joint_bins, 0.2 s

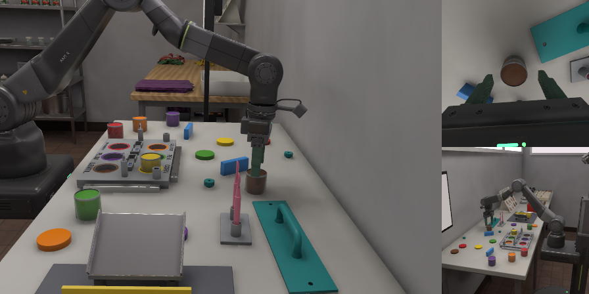R joints 7 55 54 0 72 8, 698 -141 934, 0 0 -100, -25 -97 0, 78. Torso joints 453. Base. Camera 558 -970 1268, 6 94 -33, 100 -5 4

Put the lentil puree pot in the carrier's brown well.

128 128 128 128 128 128 181 128 128 128 128
